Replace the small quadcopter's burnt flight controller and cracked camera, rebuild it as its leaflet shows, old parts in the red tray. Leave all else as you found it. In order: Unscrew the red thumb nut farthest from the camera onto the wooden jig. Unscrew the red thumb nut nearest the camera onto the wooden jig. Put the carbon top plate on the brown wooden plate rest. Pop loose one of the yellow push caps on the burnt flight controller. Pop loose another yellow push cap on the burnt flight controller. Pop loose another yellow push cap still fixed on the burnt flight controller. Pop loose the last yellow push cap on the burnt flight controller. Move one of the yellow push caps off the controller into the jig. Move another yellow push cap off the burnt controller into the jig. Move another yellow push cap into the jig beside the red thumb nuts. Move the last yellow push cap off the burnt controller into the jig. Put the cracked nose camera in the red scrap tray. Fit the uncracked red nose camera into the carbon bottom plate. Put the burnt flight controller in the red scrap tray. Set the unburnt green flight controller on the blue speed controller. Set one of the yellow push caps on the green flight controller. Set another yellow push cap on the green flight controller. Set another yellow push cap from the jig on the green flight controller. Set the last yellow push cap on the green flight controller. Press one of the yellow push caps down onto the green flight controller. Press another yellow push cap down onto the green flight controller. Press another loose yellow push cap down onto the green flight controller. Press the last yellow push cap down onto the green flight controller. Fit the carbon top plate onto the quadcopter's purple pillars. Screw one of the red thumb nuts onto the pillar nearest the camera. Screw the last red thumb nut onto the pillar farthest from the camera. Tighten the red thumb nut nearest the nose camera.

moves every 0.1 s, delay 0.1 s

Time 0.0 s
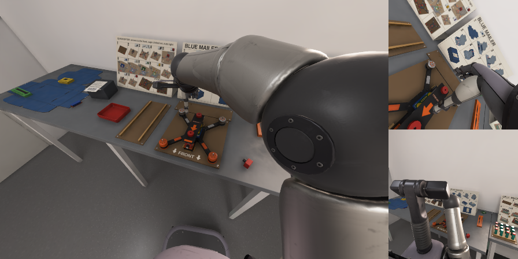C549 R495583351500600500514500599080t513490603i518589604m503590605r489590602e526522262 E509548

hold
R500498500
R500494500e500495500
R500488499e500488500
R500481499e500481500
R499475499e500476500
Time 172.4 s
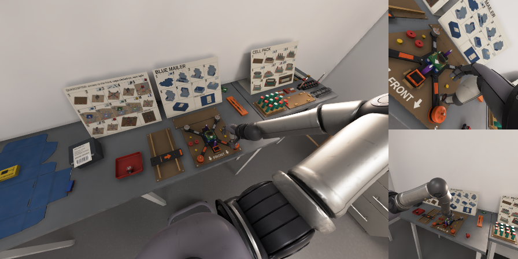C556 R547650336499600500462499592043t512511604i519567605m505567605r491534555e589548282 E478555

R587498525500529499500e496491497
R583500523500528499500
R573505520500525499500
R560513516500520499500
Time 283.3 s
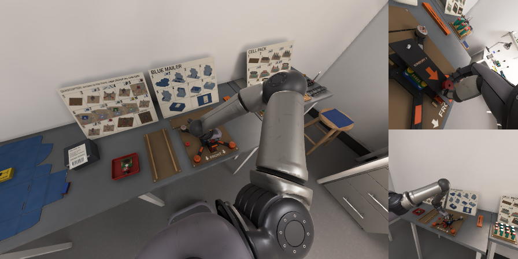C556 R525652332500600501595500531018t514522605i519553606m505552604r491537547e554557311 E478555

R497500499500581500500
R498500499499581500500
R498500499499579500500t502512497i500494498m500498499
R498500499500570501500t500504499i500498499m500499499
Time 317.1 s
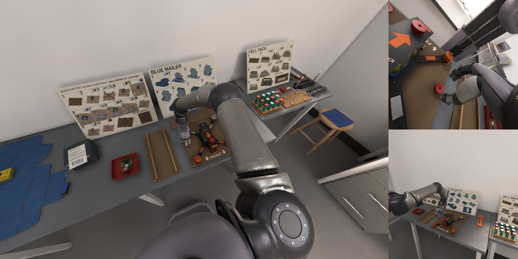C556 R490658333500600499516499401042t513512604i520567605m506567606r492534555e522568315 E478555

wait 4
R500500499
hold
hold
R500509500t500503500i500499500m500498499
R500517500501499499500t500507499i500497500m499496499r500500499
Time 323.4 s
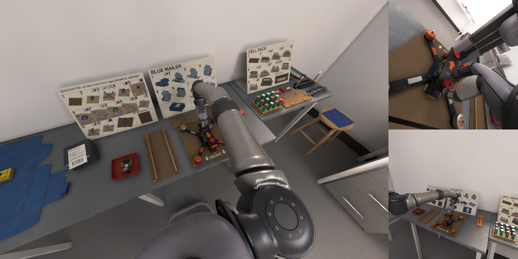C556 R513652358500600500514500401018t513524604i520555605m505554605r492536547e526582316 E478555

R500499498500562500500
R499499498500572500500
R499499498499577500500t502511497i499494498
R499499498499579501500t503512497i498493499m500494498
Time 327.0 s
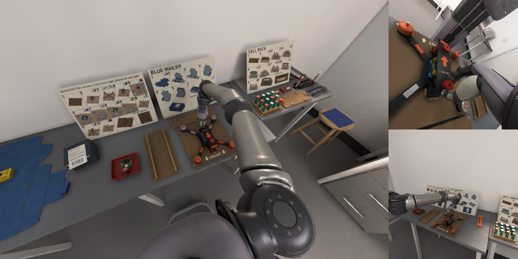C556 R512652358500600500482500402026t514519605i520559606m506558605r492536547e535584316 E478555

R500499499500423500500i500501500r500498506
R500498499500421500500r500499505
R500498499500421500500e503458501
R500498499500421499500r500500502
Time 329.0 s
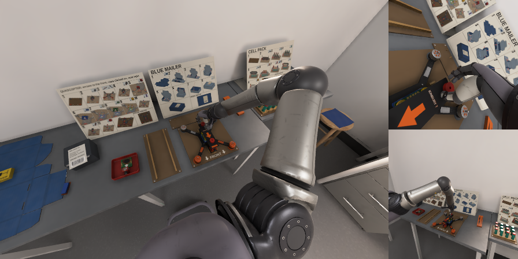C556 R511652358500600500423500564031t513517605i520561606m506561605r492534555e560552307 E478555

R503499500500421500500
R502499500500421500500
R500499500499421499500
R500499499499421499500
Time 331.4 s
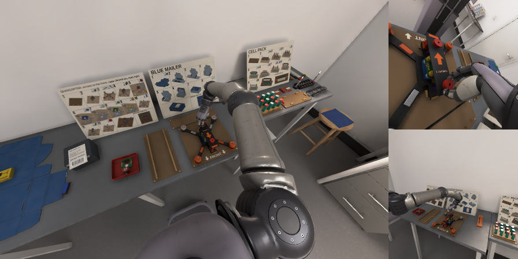C556 R513652359501600501441501419018t511524604i520555605m505554605r492534549e539573317 E478555

R498498497500581501500r500501499e549456481
R498498497500580502500
R499498497500580502500r500501499
R499499498500580501500
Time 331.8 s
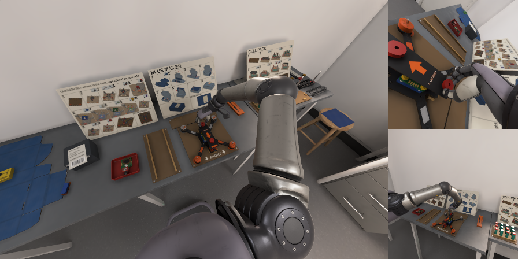C556 R512652359501600501400501492017t512524604i521554606m505553604r492535548e555559311 E478555

R499499498500580501500
R499499498500580500500e505487493
R499499498500580500500
R499499498500579500500e486500506
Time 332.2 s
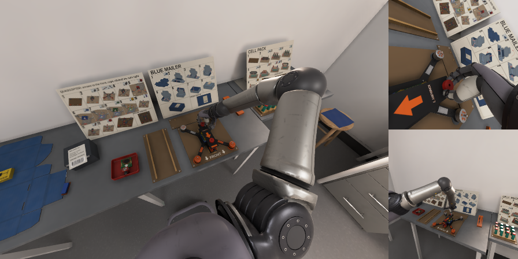C556 R512652359499600500429499570017t510523604i520553605m505552604r492536547e560552307 E478555

R499499498500579499500t506515496i498494498m500498500
R499499499500579499500e462505514
R498499499500579499500
R498499499500579499500
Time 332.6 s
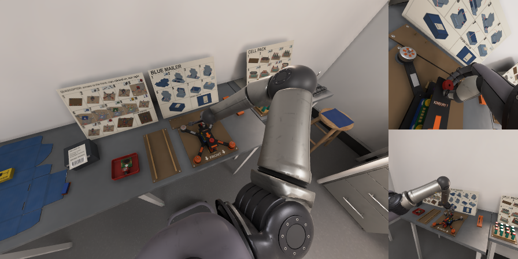C556 R512652359499600500506500600017t511523604i520554606m505552605r492536547e554552310 E478555

R498499499500579499500
R497499499500579499500
R497499499500580499500
R497499500500580499500
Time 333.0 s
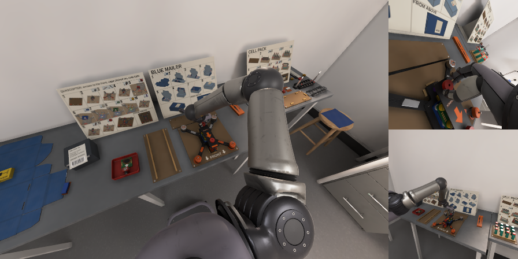C556 R513652359499600500579501561017t511523604i519554605m505552605r492536547e541557314 E478555

R497499500500580500500
R497499500500579500500
R497499500501579500500t506515496
R498499500500579500500
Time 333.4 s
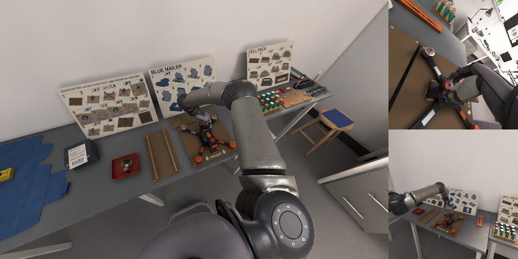C556 R513652358500600500598500480017t511523604i519554606m505553605r492536547e532567316 E478555

R498499500501579500500
R499499499501580500500
R499499499501580500500
R500499499500578501500t504510497i499493498
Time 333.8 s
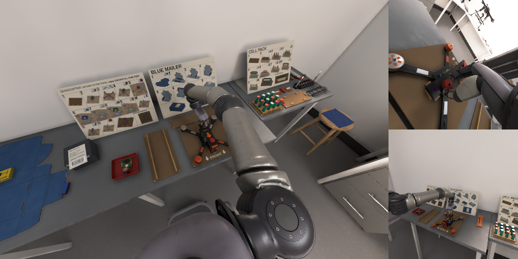C556 R513652358500600500550500414017t512524604i520555606m505553605r492536547e528580316 E478555

R500499499500569501500t501504499i500498499m500499499
R500499499500555501500t499499500i500501500m500501500
R500499499500525500500t500499500i500503500m500503500
R500499500500494500500t501498500i500504500m500504500
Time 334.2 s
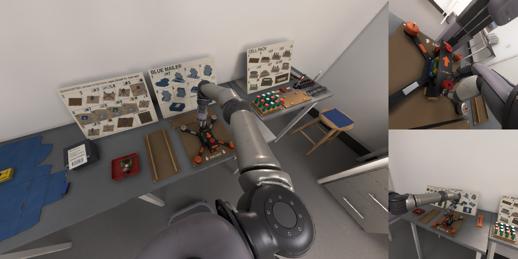C556 R513652358500600500477500403019t511522604i520555605m505553605r492536547e537583316 E478555

R499500500501463500500t501497500i500505500m500505500
R498500500500441500500t501496500i500504500m500506501r500499504
R498499500500429500500t501498500
R499498500500423500500r500499505
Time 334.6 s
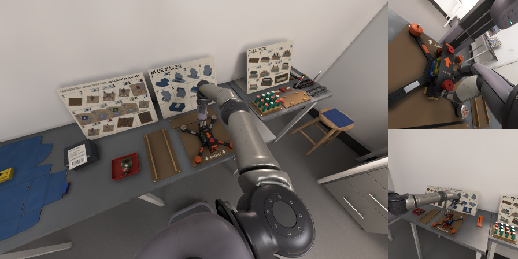C556 R513652358500600500498500400028t512519604i520561606m505559605r492535548e532584316 E478555

R500498500500421500500r500499505
R501498499500421499500m501500500
R500498499499421499500
R499499499499421499500r500500501
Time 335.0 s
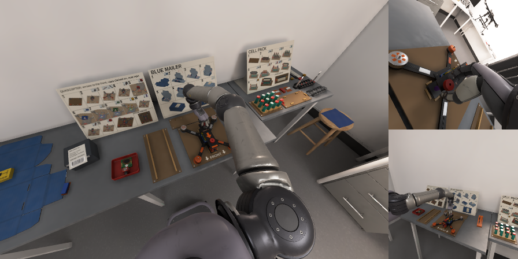C556 R513652359500600501573501431031t513518604i520562606m505561606r492534554e529577316 E478555

R499499499499421500500r500500501
R499499498499421500500
R499499498500420500500
R498499497500420500500
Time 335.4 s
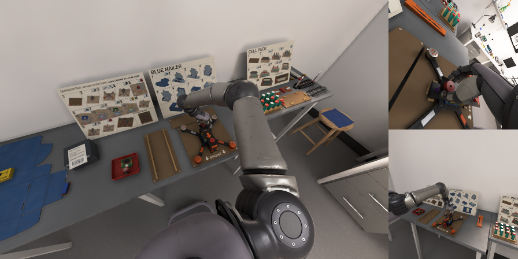C556 R513652359500600500600500509031t513518604i520562606m506561606r492534555e535565316 E478555

R498499497499420500500
R497499496499421500500
R498499496499421500500
R498499496500421500500
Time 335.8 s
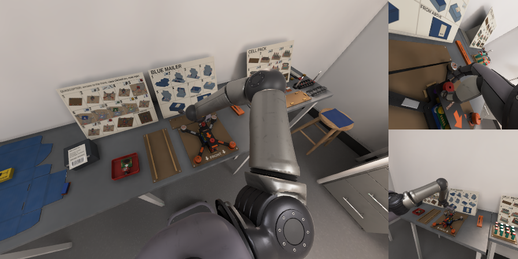C556 R513652359500600500558500581031t513518604i520562606m506561606r492534555e546556313 E478555

R498499496500421500500
R499500497500420500500
R499500497500420500500
R500499498500420500500
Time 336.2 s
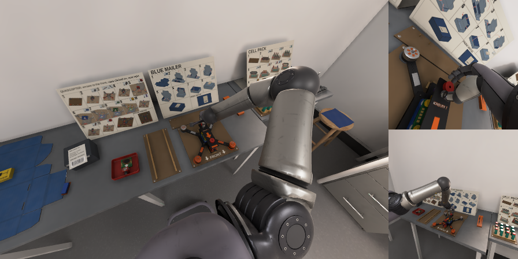C556 R512652359500600500477500597031t513518604i520562606m506561606r492534555e559552308 E478555

R501499499500421500500
R502499499500421500500e489515510
R502499499500421500500t499500500
R502499500500421500500
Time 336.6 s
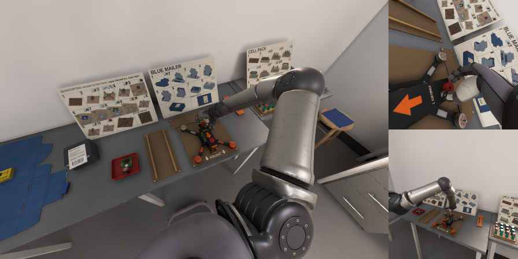C556 R512652358500600500411500546031t513518604i520562606m506561606r492534555e560553308 E478555

R501499500500421500500
R501499500499421499500
R501499499499421499500
R500499498499421499500
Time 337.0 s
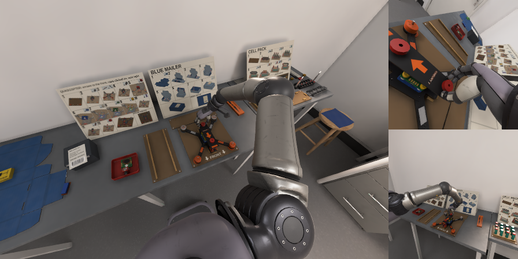C556 R512652359500600501407500464031t512517604i520562606m506561606r492534555e551563314 E478555

R499499498499421500500
R498498498498423500500t500504500i500495500m500495500
R498498498498432500500t500505500i500494500m500494500
R497498497499444499500t500505500i500494500m500494500
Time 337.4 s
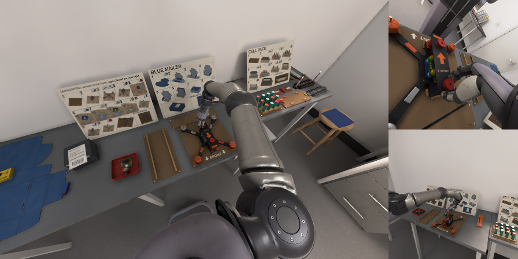C556 R513652359500600501466501406029t512518604i520560606m506560606r492534555e534577316 E478555

R498498498499463499500t500504500i500499500m500499500
Rt500504500
R500499499500491500500t500502499i500496499m500497499
R500499499t501506498i499493498m499493498r500500499
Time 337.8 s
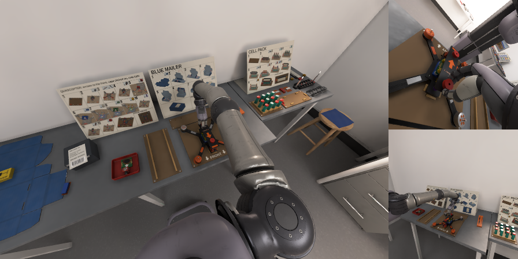C556 R513652358500600500514500401022t512523605i520558606m506556606r492534555e525582316 E478555

Rt501509497i499492498m499492497r500500497
Rm500494498
R499499499500503500500r500500498
R499499499500514500500t500509498r500500498
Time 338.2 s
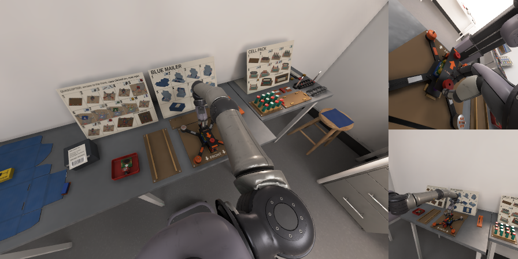C556 R513652358500600500517500401019t513523604i520556605m505554605r492534553e524582316 E478555

R500499499500528500500r500500498
R500499499500546500500
R500499499500562500500i499495499r500500498
R499499499500572500500
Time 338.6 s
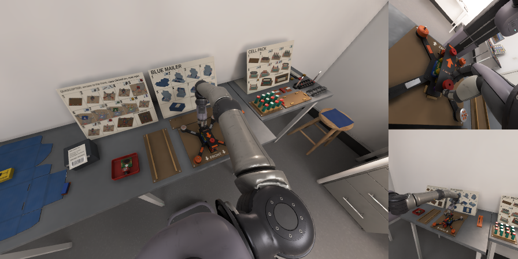C556 R513652358500600500494500400019t511523604i520555605m505554605r492534551e528581316 E478555

R499498499500578500500t503511498i499494499m500494498r500500498e554454496
R499498498500580501500t504512497i499493498r500501498
R499499498500581501500t504513496i499492498m499493497
R499499497500581501500
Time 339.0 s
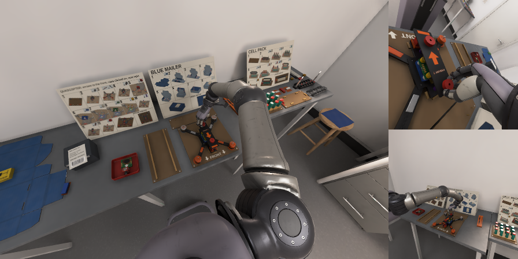C556 R512652359500600501425501433017t511524604i520555605m506553605r492534549e543569316 E478555

R499498497499580501500m500495498r500501499
R499498497499580501500
R499498497500580501500
R499498497500580501500
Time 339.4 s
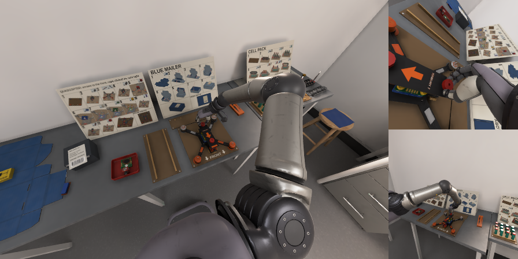C556 R512652359500600500401500513017t511523604i520554605m505551604r492536547e557557310 E478555

R499499497500580500500
R499499497500580500500t506514496i499495498m499497499r500501500e502497498
R499499497500580499500
R499499497500580499500
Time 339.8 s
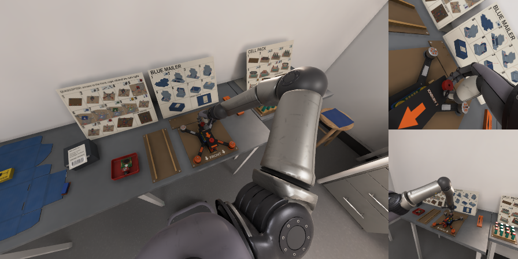C556 R512652359499600500445499583017t509522604i520553605m505551604r492536547e560552307 E478555

R499498498500580499500
R498499498500580499500t508514497i499495499e456510516
R498498498501579499500
R498498499500579499500
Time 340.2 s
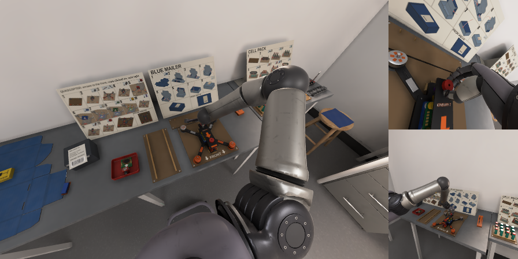C556 R513652359499600500527501596017t510523604i520553605m505551604r492537547e552553311 E478555

R497499499500579499500t507516495m500498499
R497499500500580499500t507515496
R496499499500580499500
R497499500500580499500
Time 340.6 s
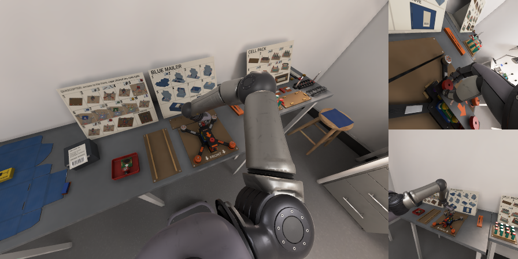C556 R513652359499600500590501543017t511523604i520554605m505551605r492537547e539560315 E478555

R497499500500580500500
R497499500500580500500
R498499500500579500500i499492498m500496499
R499499500500579500500
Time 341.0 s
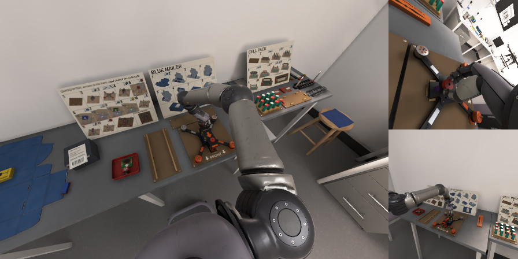C556 R513652359500600500592500460017t512524604i520555606m505552605r492537547e531571317 E478555

R499499499500579500500
R500499499500580500500
R501499499500578500500t504510497i498493498m500497499
R502499499499570500500t501503499i499498499m500499499
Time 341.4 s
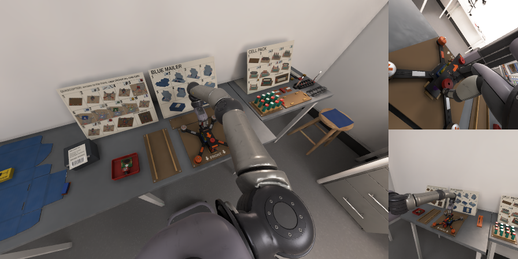C556 R512652358500600501531501405017t513524604i520556606m505552605r492537547e529583316 E478555

R501499499499555500500t499500500i500501500m500502500
R501499499499525500500t500499500i501503500m500503500
R500499499500494500500t501498500i500504500m500504500
R499499499500462500500t501497500i500505500m500504500
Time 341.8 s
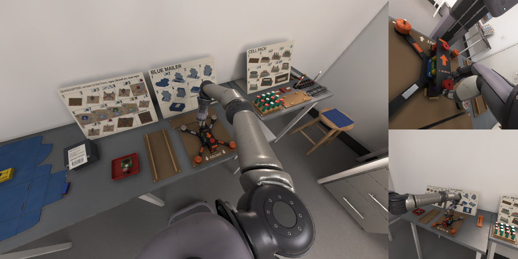C556 R513652358500600500469500405020t511522604i520557606m505554605r492537547e538583316 E478555

R498499499500441500500t501495500i500504500m500507500r500498503
R498498499500429500500t500497500i500502500m500505500r500498505
R499498499500423500500t500498500r500498506
R500498499500421500500m501501500r500499505
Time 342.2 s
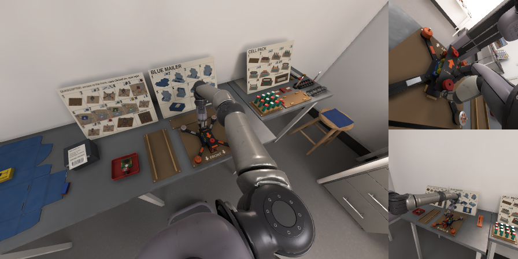C556 R513653358500600500518500402030t512518604i520562606m505561605r492535550e529585316 E478555

R501499499500421499500
R500499499500421499500r500500502
R500498499499421499500
R499498499499420500500i500499500
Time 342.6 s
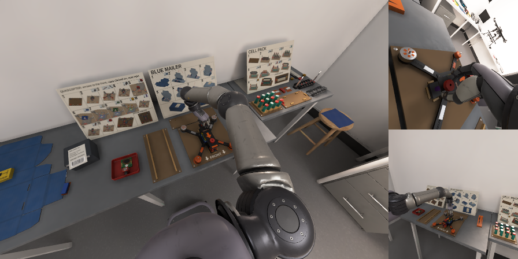C556 R513653359500600501585501448031t512518604i520562606m505561605r492534555e530574316 E478555

R499498498499420500500
R498499497499420500500
R498499497500421500500
R498499497500421500500
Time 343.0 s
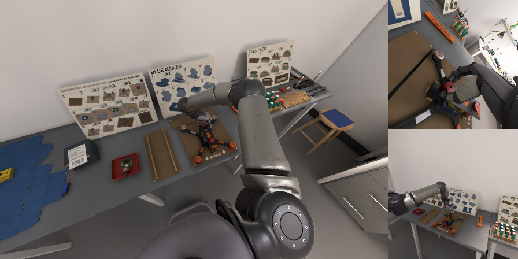C556 R513652359500600500595500531031t512518604i520561606m506561605r492534555e538563315 E478555

R498499497500421500500
R497499496499421500500
R497500496500421500500
R498500496500420500500
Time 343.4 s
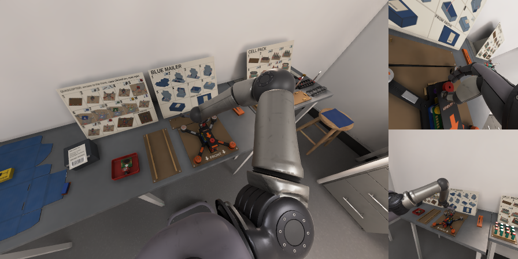C556 R513652359500600500540500592031t512517604i520561606m506561605r492534555e551555312 E478555

R499500497500420500500
R500499497500420500500
R500499498500421500500
R501499499500421500500
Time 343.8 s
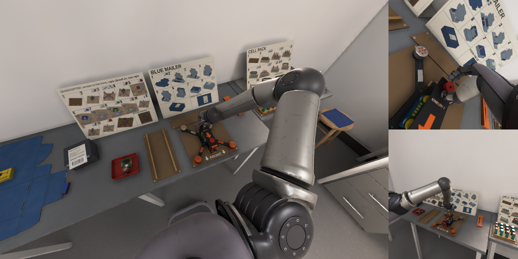C556 R512653359500600500457500590031t513517604i520561606m506561605r492534555e561552307 E478555

R502499499500421500500e485513511
R503499500500421500500
R502499500500421500500
R501499500500420500500
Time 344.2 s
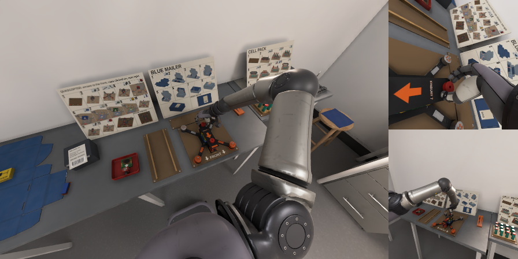C556 R512653358500600500404500527031t513517604i520561606m506561605r492534555e558555309 E478555

R501499499499420499500
R501499498499421499500
R500499497499421499500
R499499497499421500500
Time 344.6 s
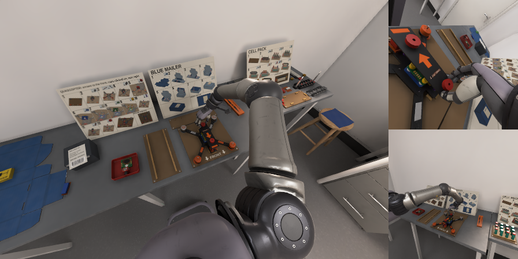C556 R513653359500600501417501444031t513517604i520561606m506561605r492534555e546567315 E478555

R498498497499423500500t500504500i500495500m500496500
R498498498498432500500t500505500i500494500m500495500
R498498498499444499500i500494500m500495500
R498498498499463499500t500504500i500498499m500495500
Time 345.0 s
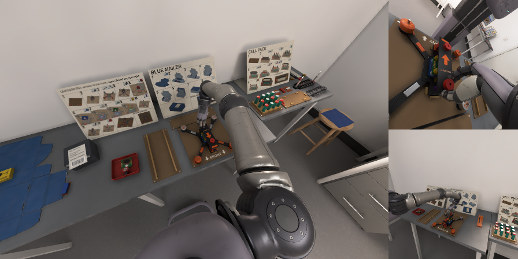C556 R513653358499600501484501401025t513520604i520558606m506558605r492534555e530580316 E478555

Rt500504500m499500500
Rt500502500m500501500
Rt500504499i499494499m500497499
Rt500508498i499492499m500494498r500500498
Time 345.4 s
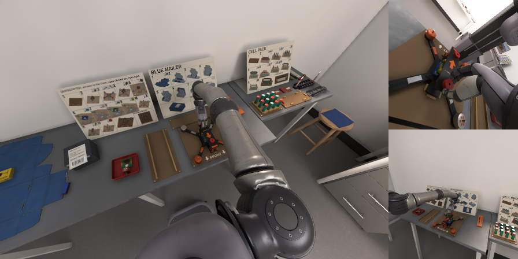C556 R513652358500600500516500401021t513523605i520557605m505557605r492534555e524582315 E478555

Rm500494498
Rt500509497r500500497
R500499499500503500500
R500499499500514500500r500500498
R500499499500529500500t500509498r500500498
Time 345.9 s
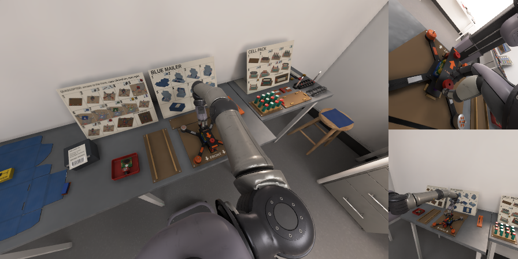C556 R513653358500600500516500401019t513523604i520555606m505555605r492534552e524582315 E478555

R500499499501548500500
R499499499501563500500r500500498
R499499499500573500500
R499499499500578501500t503511497i499493498m500494498r500501498
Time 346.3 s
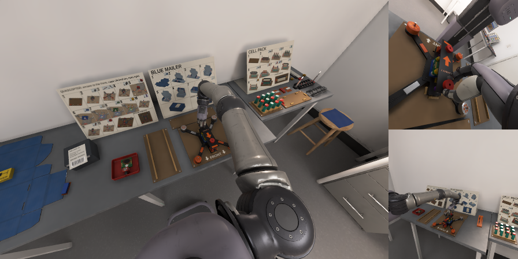C556 R513653358500600501475501403019t511523604i521555606m505555605r492534550e531579316 E478555

R499499499500580501500t503512497r500501498
R498499498500580501500t503513496i498492498m500493498e554454485
R498499498500581501500r500501499
R499499498499580501500t502514496
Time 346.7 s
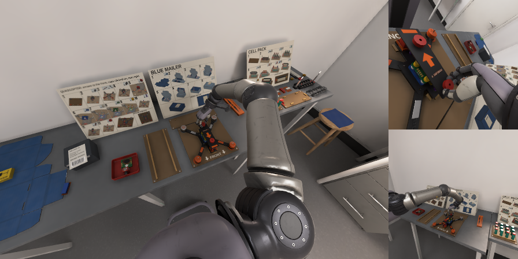C556 R512653359501600501412501453018t512523604i521554605m506554605r492535548e548566315 E478555

R499499498500580501500m499495498r500501499
R499499498500580501500
R500499499500580501500
R500499499500580500500e509490492
